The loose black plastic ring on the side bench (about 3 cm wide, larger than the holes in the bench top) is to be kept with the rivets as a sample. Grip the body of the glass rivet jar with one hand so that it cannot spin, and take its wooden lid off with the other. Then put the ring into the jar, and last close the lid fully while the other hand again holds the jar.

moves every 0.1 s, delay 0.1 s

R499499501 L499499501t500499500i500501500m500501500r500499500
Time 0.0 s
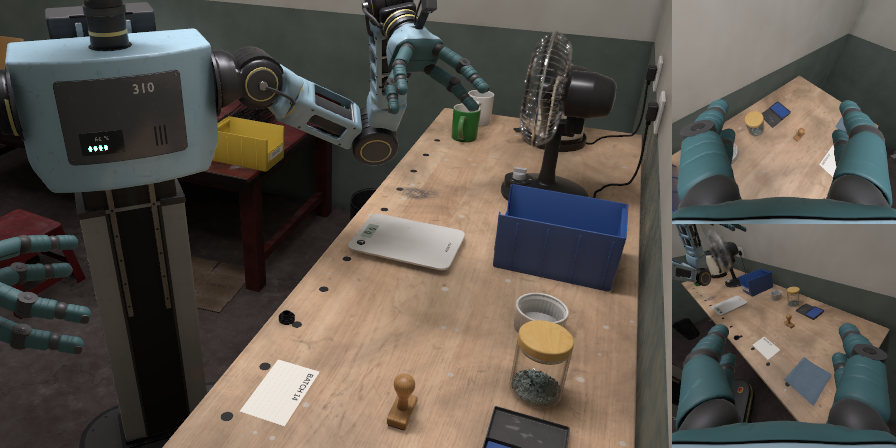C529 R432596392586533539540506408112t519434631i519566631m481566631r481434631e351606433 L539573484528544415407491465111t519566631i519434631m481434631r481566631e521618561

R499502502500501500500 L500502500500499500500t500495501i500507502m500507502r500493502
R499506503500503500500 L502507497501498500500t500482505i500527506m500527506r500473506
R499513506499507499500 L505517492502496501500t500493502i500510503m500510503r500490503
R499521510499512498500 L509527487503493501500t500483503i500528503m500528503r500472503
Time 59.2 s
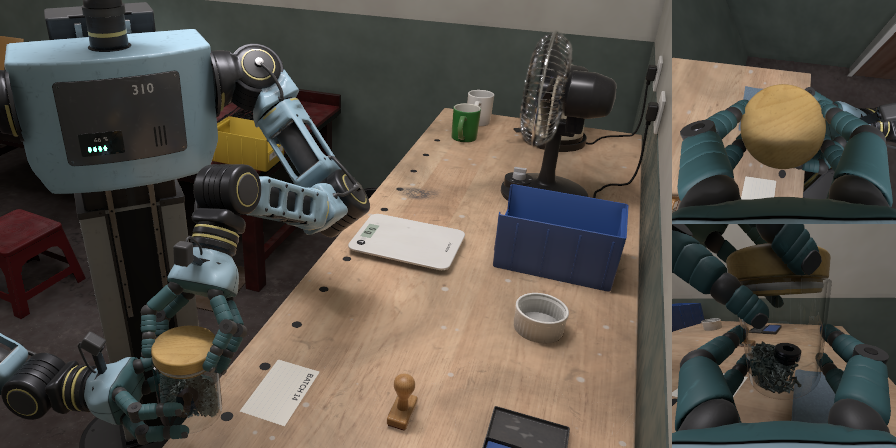C529 R455648409598489482482500402070t518457630i519544631m481544631r481457631e338617440 L456632410481571432404500527064t519540630i519459631m481458631r481542631e502628505

hold
hold
R500499501500501500500t500538491i500444479m500444479r500554480
Rt500521499i500466495m500465495r500533495
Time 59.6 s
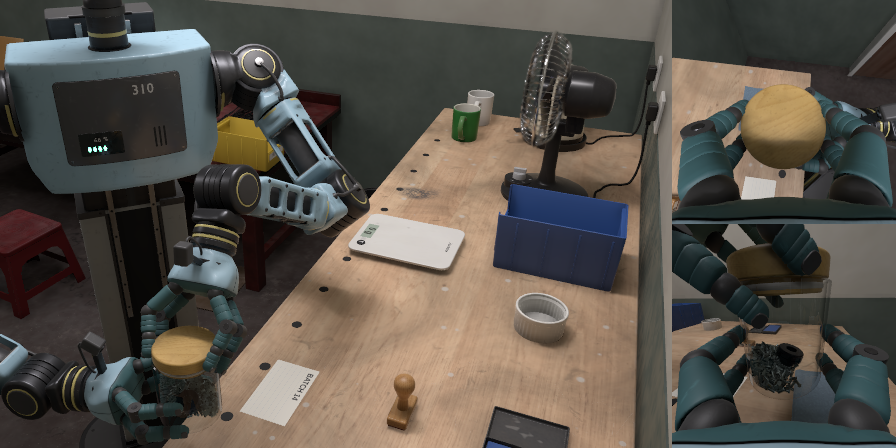C529 R455648409598489482482500402070t518457630i519544631m481544631r481457631e338617440 L456632410481571432404500527064t519540630i519459631m481458631r481542631e502628505

Rt500497502i500499502m500498502r500500502
Rt500487501i500513500m500512500r500486500
Rt500485500i500515499m500514499r500484499
R500499502t500487499i500515498m500514498r500484498 L499498501
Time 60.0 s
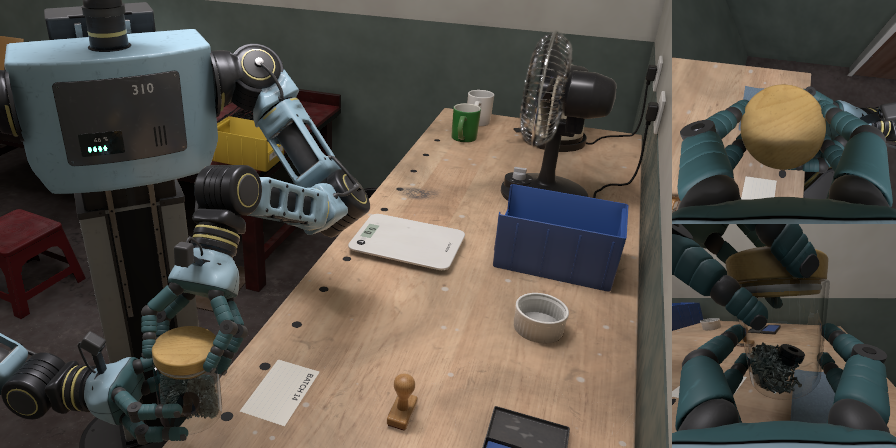C529 R455648409598489481481500402083t518450632i519549632m481549632r481452632e338617441 L456633410480571432404500527064t519540630i519459631m481458631r481542631e503628506

Rt500495499i500507499m500507499r500493499 L499497502499500500500
Rt501500500i500501500m500501500r500499500
R497500502t500502500 L500498502
R494500503
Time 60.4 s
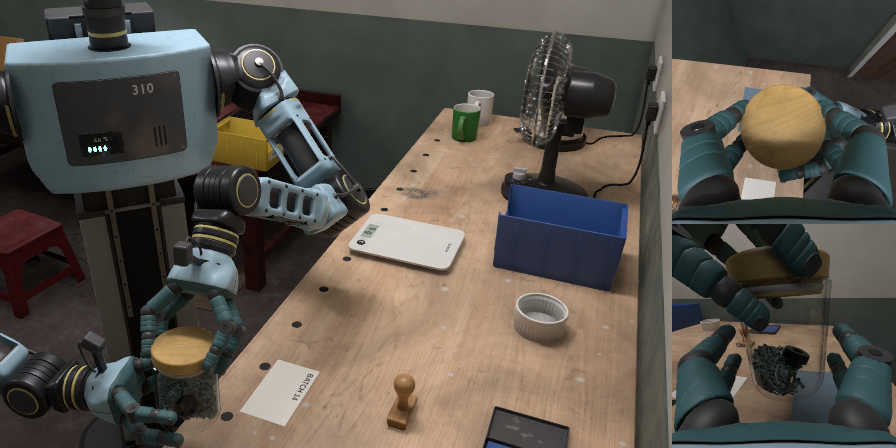C529 R455648409598489481481500402101t519442631i519559631m481559631r481441631e338617441 L456633410480570432404500527064t519540630i519459631m481458631r481542631e502628506

R486501504t500501500
R476501506i500499500 Li501555477r501444476
R466502508
R458503510 L501498502
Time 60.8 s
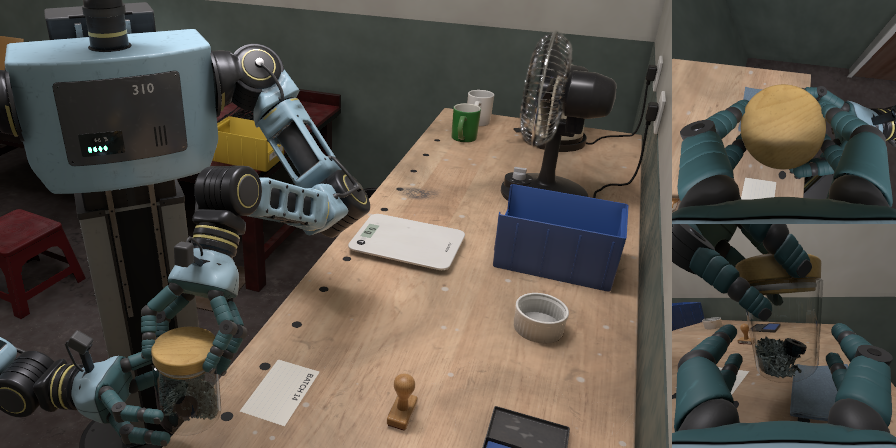C529 R449648410598489481481500402098t519443631i519557631m481558631r481442631e334616442 L456633410480570432404500527064t519540630i519459631m481458631r481542631e503628506

R455503511 L506496503500499500500
R457503511 L515494506500496500500
R465503509 L527492509500493500500
R476502507 L541490512500490500500
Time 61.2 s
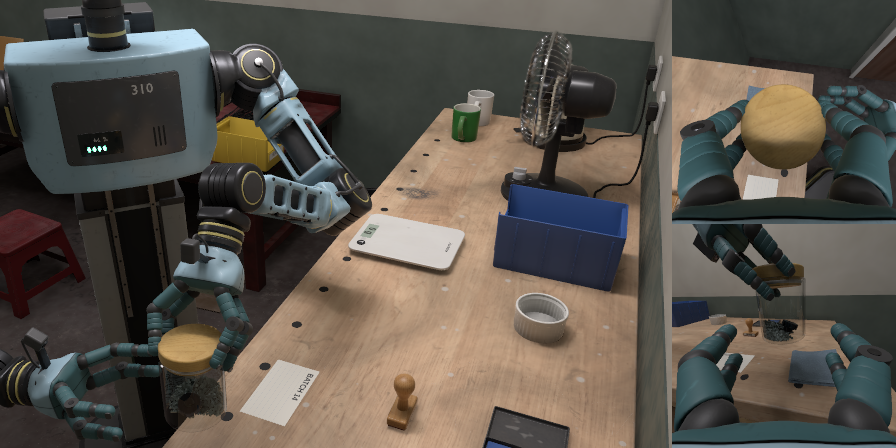C529 R433650413598489481481500402098t519443631i519557631m481558631r481442631e322612445 L459632411482570431403500525064t519540630i519459631m481458631r481542631e504628507

R486501505 L551487515501487500500e518496518
L558485517501485499500e519495520
R498499502500500500500 L560484518501484499500e520494521
L561485518500484499500e520492521
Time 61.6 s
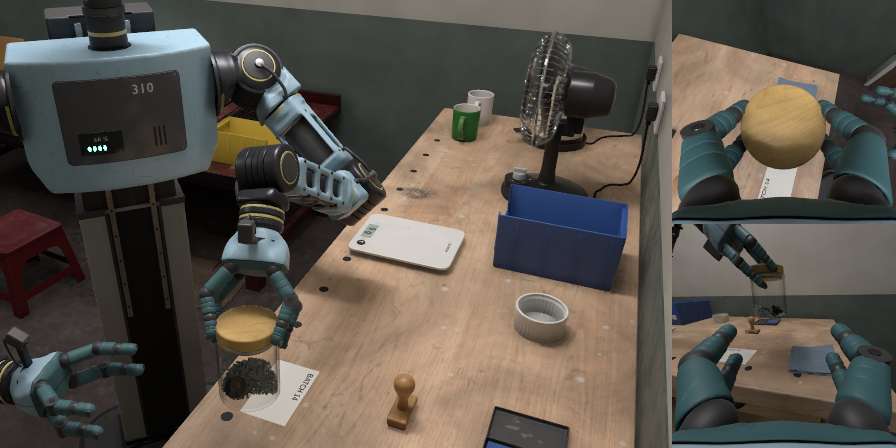C529 R429650414598489481481500402098t519443631i519557631m481558631r481442631e318610447 L478627416493571430400500509064t519540630i519459631m481458631r481542631e510626513

L561485517500484500500
L561484517501485500500
L561485517501484500500
L560488517501484499500e514490519
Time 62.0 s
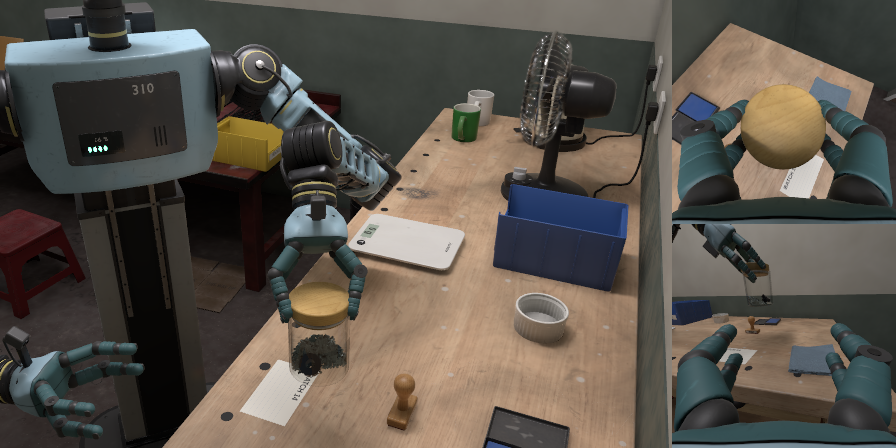C529 R428650415598490481481500402098t519443631i519557631m481558631r481442631e317610447 L500622422507571430401499490064t519540630i519459631m481458631r481542631e517623522

L559494517501483499500e511493519
L558501517501483499500e509495520
L557510517500482500500e507497521
L556517516500481500500e505499520
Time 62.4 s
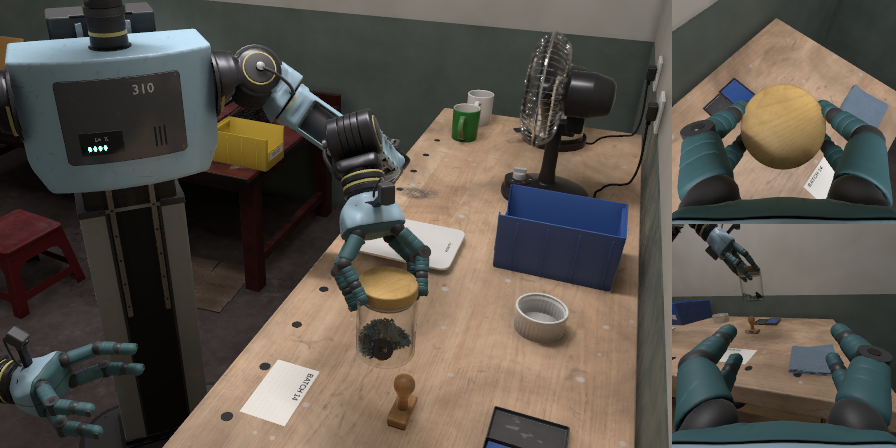C529 R429650415598490481481500402098t519443631i519557631m481558631r481442631e318610447 L522621428521572434405500470064t519540630i519459631m481458631r481542631e522620529

L556522516500480500500e503501518
L555525516501480500500i501555477m501556476r501444476e501501515
L555526516501480499500i501555477m501556476r501444476e500502512
L555526516501480499500i501555477m501556476r501444476
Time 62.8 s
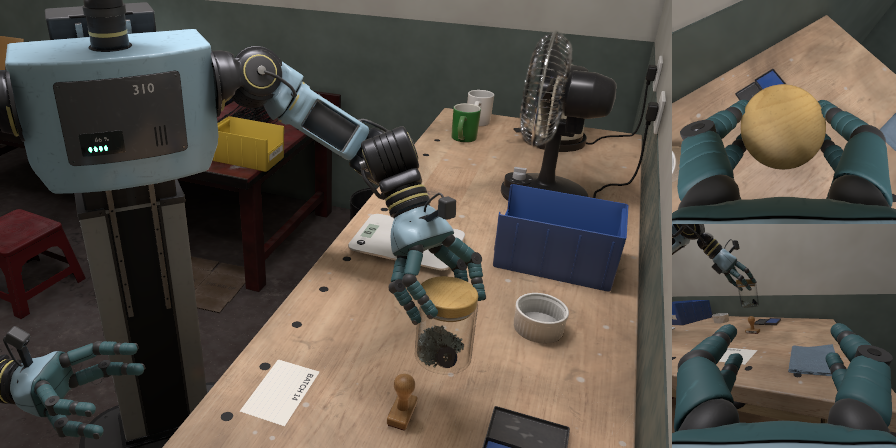C529 R429650414598490481481500402098t519443631i519557631m481558631r481442631e318610447 L543630434536572441415499447064t519540630i519459631m481458631r481542631e523620537

L555526517501480500500i501555477m501556476r501444476
L555525516500480500500t499464490i501555477m501556476r501444476
L553525516500480500500i501555477m501556476r501444476
L550526515500481499500i501555477m501556476r501444476
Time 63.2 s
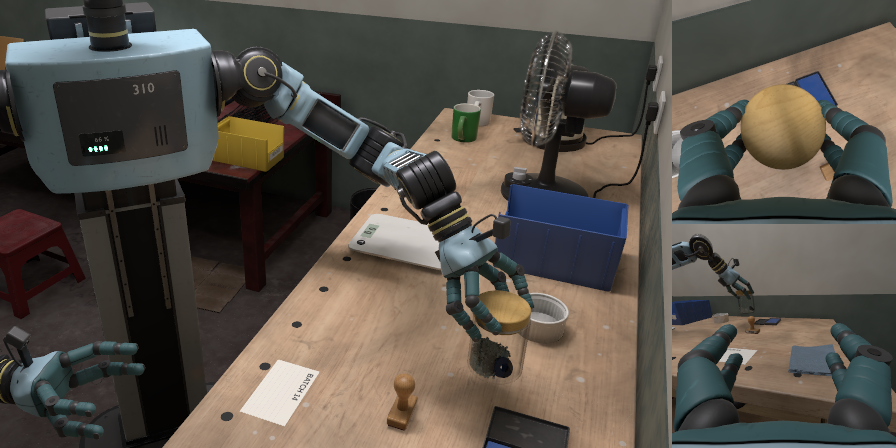C529 R429650415598490481481500402098t519443631i519557631m481558631r481442631e318610447 L564640440549573452430499428064t519540630i519459631m481458631r481542631e523620539

L543526513501484499500i501555477m501556476r501444476e501497493
L533527510501488499500i502555477m501556476r501444476e501497493
L522524507500491500500i502555477m501556476r502444476e502496495
L510520505500495500500i502555477m502556476r502444476e501498497
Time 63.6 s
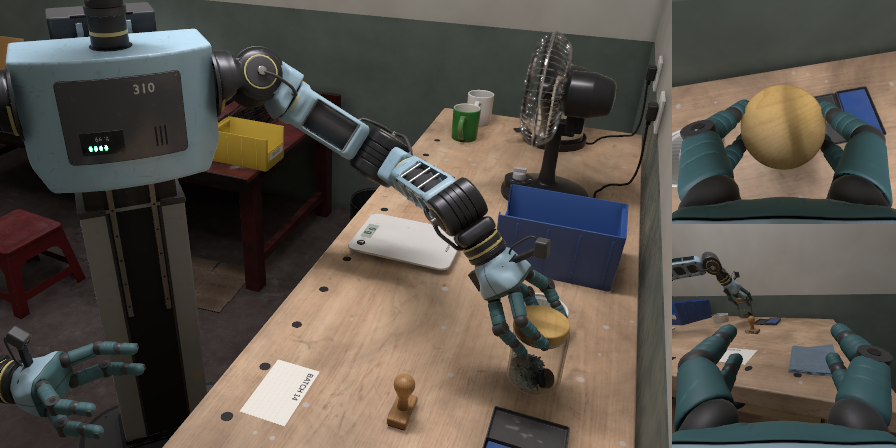C529 R429650415598490481481500402098t519443631i519557631m481558631r481442631e318610447 L579650444557573463445500416064t519540630i519459631m481458631r481542631e523620537

L503514503i502555477m502556476r502444476e501498499
L499508501i502555477m502556476r502444476
Li502555477m502556476r502444476
Li502555477m502556476r502444476
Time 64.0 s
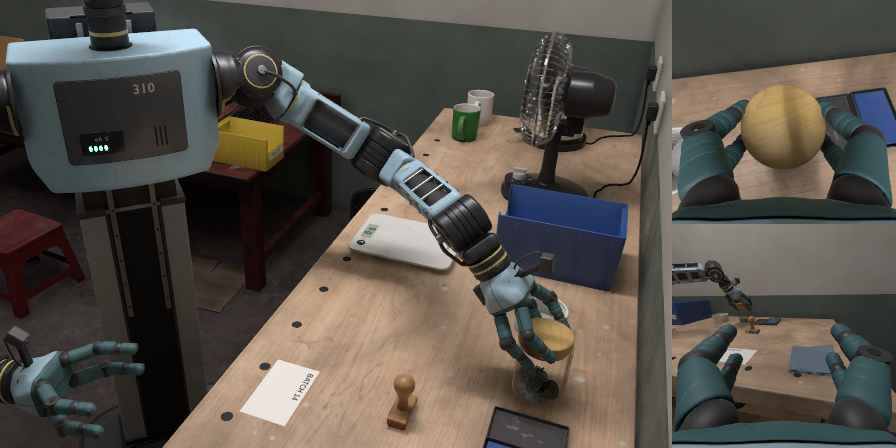C529 R429650415598490481481500402098t519443631i519557631m481558631r481442631e318610447 L581656445558573465448500415064t519540630i519459631m481458631r481542631e524619537

L498498501i502555477m502556476r502444476
L498498501i502555477m502556476r502444476
Li502555477m502556476r502444476
Li502555477m502556476r502444476
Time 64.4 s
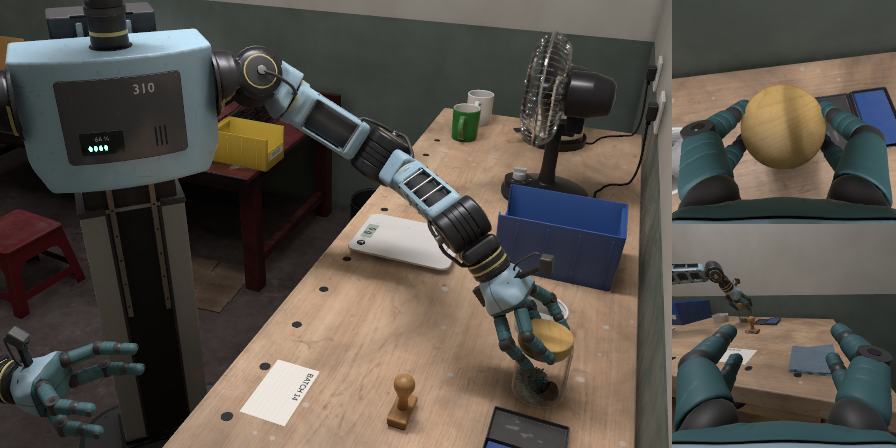C529 R429650415598490481481500402098t519443631i519557631m481558631r481442631e318610447 L581656445558573464448500415064t519540630i519459631m481458631r481542631e524619537

Li502555477m502556476r502444476
Li502555477m502556476r502444476
R498499500 L497497501i502555477m502556476r502444476
Li502555477m502556476r502444476
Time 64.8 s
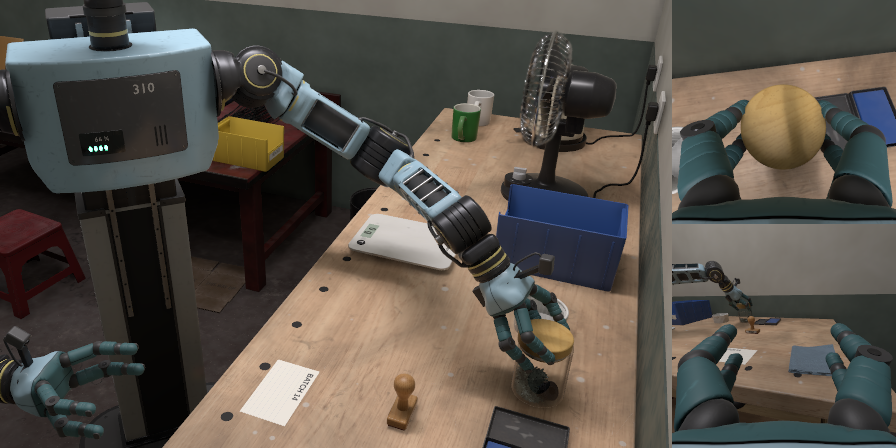C529 R429650415598490481481500402098t519443631i519557631m481558631r481442631e318610447 L581656445558573464448500415064t519540630i519459631m481458631r481542631e524619537

Li502555477m502556476r502444476
Li502555477m502556476r502444476
Li502555477m502556476r502444476
R499500501 Li502555477m502556476r502444476
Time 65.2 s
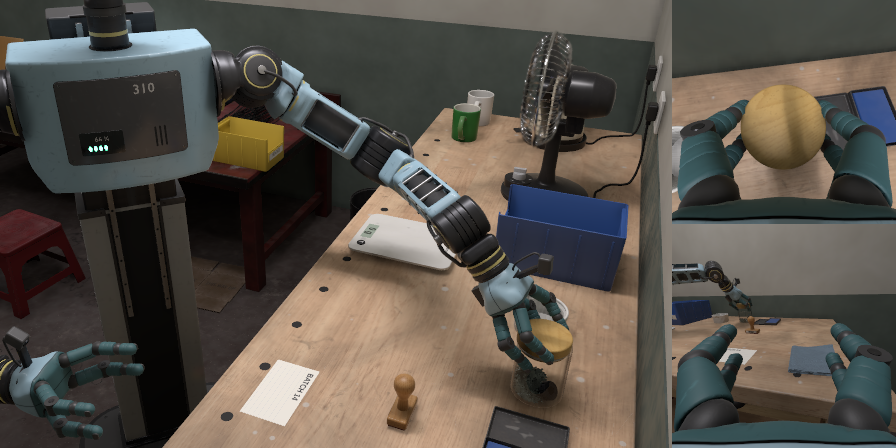C529 R428650414598490481481500402098t519443631i519557631m481558631r481442631e318610447 L581656445558573464448500415064t519540630i519459631m481458631r481542631e524619537

Li502555477m502556476r502444476
Li502555477m502556476r502444476
Li502555477m502556476r502444476
L499498500t499477496i501536491m501537491r501463491
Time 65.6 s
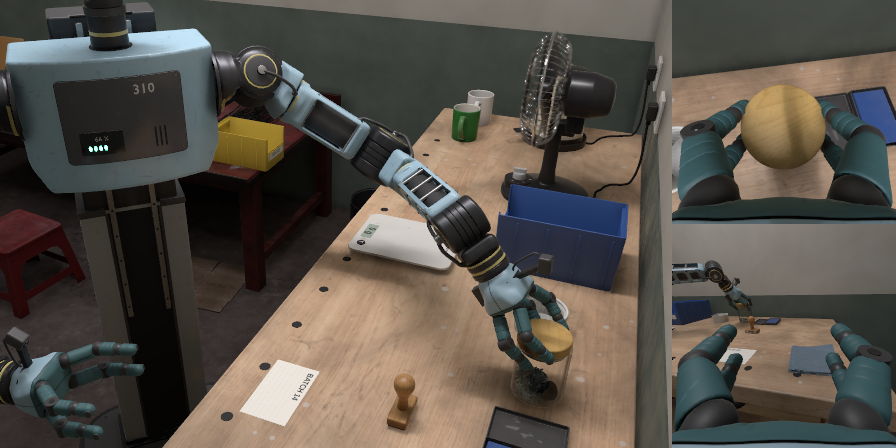C529 R429650414598490481481500402098t519443631i519557631m481558631r481442631e318610447 L581656445558573464448500415064t519540630i519459631m481458631r481542631e524619537

Lt500496500i500506500m500507500r500493500
Lt500502500i500498500m500498500r500502500
L498498501t500504500i500497500m500496500r500504500
Lt500508500i500493500m500493500r500507500
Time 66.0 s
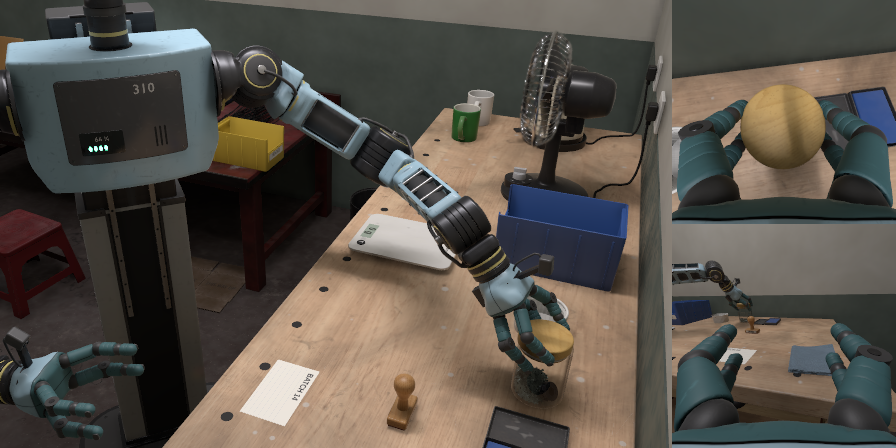C529 R429650414598490481481500402098t519443631i519557631m481558631r481442631e318610447 L581656445558573464448500415069t519542630i519456631m481456631r481544631e523619537

Lt500519500i500483500m500483500r500518500
Lm500486500r500513500
Lt500509501i500491500m500492500
hold
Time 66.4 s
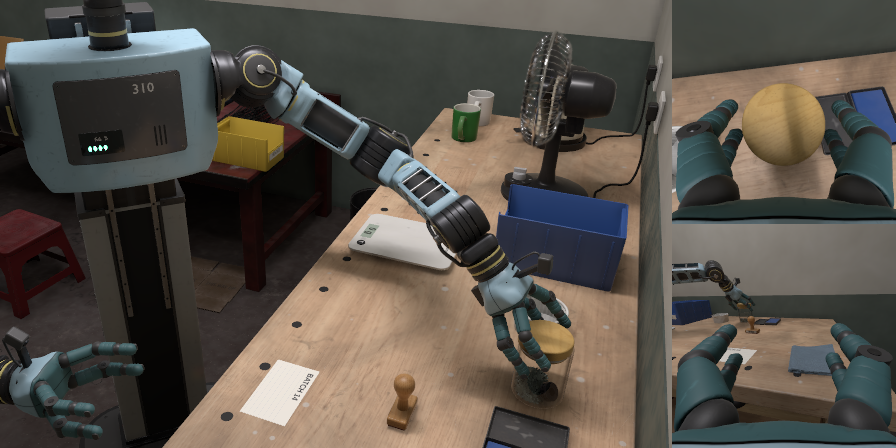C529 R428650414598490481481500402098t519443631i519557631m481558631r481442631e318610447 L581656445558573464448500415101t519559631i519442631m481442631r481557632e524619537

hold
L498498502
L496496503
L493492505
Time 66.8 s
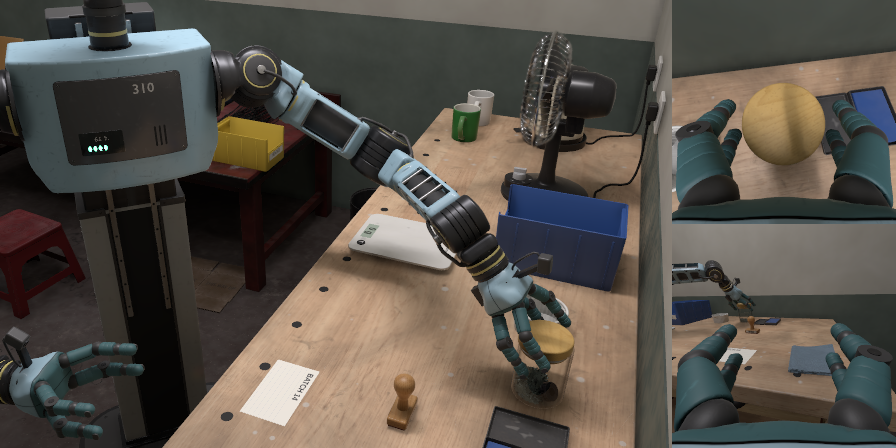C529 R428650414598490481481500402098t519443631i519557631m481558631r481442631e318610447 L581656445558573464448500415100t519559632i519442631m481442631r481558631e524619537

L488485508
L483480512
L479475514
L476472515
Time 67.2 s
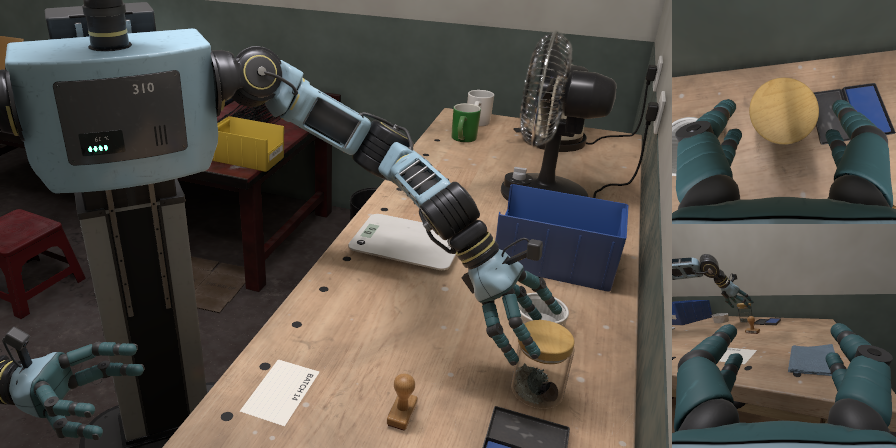C529 R428650414598489481481500402098t519443631i519557631m481558631r481442631e318610447 L576650448558573464448500415100t519559632i519442631m481442631r481558631e525618541

L475470516
L475471516
L477474515
L481478512
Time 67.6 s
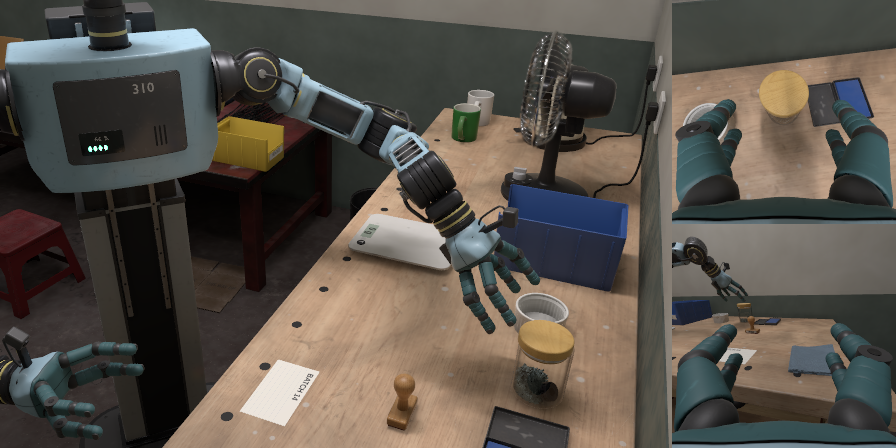C529 R428650414598489481481500402098t519443631i519557631m481558631r481442631e318610447 L567640453559573464448500415100t519559632i519442631m481442631r481558631e527613547

L487484509
L492489506
L496495504
hold
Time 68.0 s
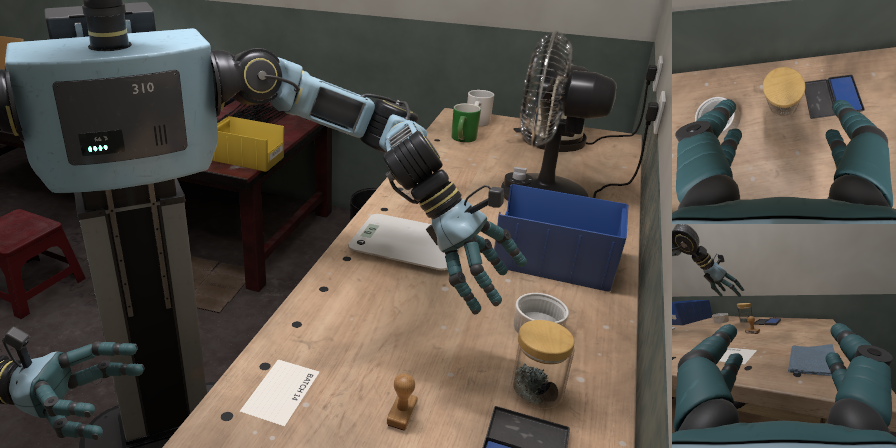C529 R428650414598489481481500402098t519443631i519557631m481558631r481442631e318610447 L563635456558573464448500415100t519559632i519442631m481442631r481558631e528610551

hold
L499499501
hold
hold
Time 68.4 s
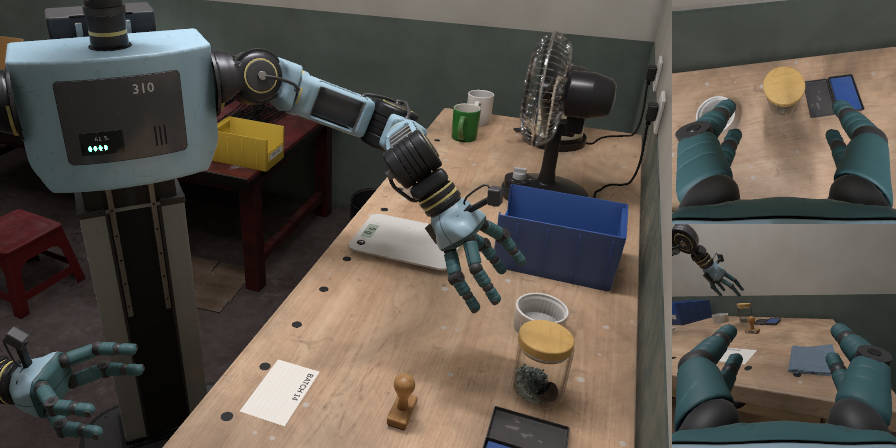C529 R428650414598490481481500402098t519443631i519557631m481558631r481442631e318610447 L563635456558573464448500415100t519559632i519442631m481442631r481558631e528610551

hold
hold
hold
hold
